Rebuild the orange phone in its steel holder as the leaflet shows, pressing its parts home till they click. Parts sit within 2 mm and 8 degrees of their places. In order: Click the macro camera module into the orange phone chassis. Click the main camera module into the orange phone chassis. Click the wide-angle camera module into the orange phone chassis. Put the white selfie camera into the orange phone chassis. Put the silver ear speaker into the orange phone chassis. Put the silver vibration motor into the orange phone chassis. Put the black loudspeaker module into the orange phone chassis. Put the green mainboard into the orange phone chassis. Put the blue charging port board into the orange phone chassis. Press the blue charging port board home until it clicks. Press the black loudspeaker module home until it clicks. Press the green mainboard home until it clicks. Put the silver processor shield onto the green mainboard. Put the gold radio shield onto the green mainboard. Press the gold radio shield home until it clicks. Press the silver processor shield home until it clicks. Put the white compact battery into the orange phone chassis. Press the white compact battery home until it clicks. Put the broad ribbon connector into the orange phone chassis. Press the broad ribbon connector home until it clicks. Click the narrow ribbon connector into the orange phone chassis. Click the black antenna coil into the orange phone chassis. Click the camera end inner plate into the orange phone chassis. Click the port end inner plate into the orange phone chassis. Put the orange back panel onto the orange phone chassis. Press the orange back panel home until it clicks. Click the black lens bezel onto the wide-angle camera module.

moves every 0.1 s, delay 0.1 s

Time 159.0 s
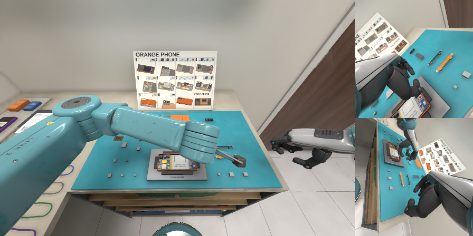C546 R582583290499600500429499570012t517527606i518564607m506544573e634545212 L526597306507600498481499402007t518469607i518437608m506457574e447553303 E500546

R538495465499505500500 L524524500501489499500
R531496472499505500500 L513527501501492499500e517512492
R523498480499504499500 L507523501500494499500e509509494
R512499489 L503514500500497499500
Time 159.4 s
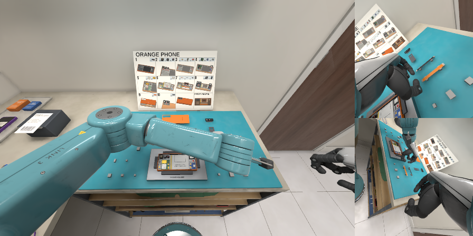C546 R597581275499600501434499575013t517527606i517566608m506544574e625553192 L537605306508600500498500400007t518469607i518437608m506457574e461558299 E500546

hold
hold
hold
L499504501
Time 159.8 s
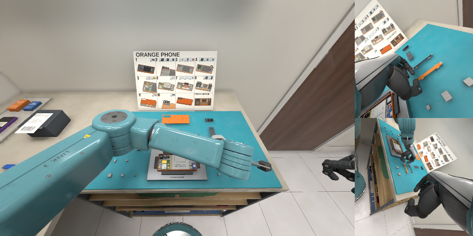C546 R600581272500600500435500576013t517527606i517567608m506544574e623554189 L538609306509600500501500400007t518469607i518437608m506457574e463560298 E500546

L499508501501501500500e497510498
L499510501e497514497
L499508500e498512497
L499505500e499507498
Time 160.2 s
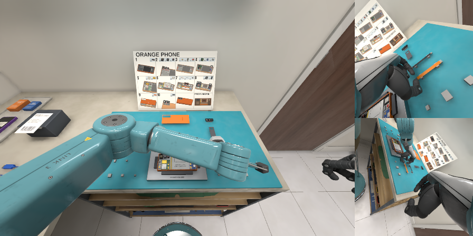C546 R600580272500600500435500576013t517527606i517567608m506544574e623554189 L538611307509600501500501400007t518469607i518437608m506457574e462563297 E500546

L500502500
hold
Lt500497500i500503500
Lt500495500i500505500
Li500505500
